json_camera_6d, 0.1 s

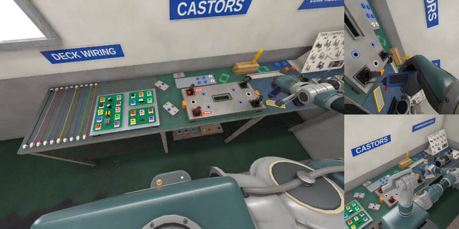R 598 -146 657, 44 11 89, -33 -90 28, 33, tips -5 20 121, 21 64 124, 5 72 125, -11 78 122, -27 88 109. Base. Head -10 60. Camera 718, 0 -50 -87
{"arm": {"position": [0.598, -0.146, 0.657], "rotation": [-0.831, 0.422, 0.362, -0.334, -0.899, 0.281], "gripper": 0.033, "thumb": [-0.005, 0.020, 0.121], "index": [0.021, 0.064, 0.124], "middle": [0.005, 0.072, 0.125], "ring": [-0.011, 0.078, 0.122], "little": [-0.027, 0.088, 0.109]}, "base": [0.000, 0.000, 0.000], "head": [-0.175, 1.046]}

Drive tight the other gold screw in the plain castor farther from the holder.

{"arm": {"position": [0.597, -0.138, 0.666], "rotation": [-0.832, 0.425, 0.356, -0.334, -0.897, 0.289], "gripper": 0.018, "thumb": [0.007, 0.062, 0.107], "index": [0.020, 0.049, 0.119], "middle": [0.005, 0.058, 0.121], "ring": [-0.011, 0.072, 0.121], "little": [-0.026, 0.082, 0.110]}, "base": [0.000, 0.000, 0.000], "head": [-0.173, 1.045]}
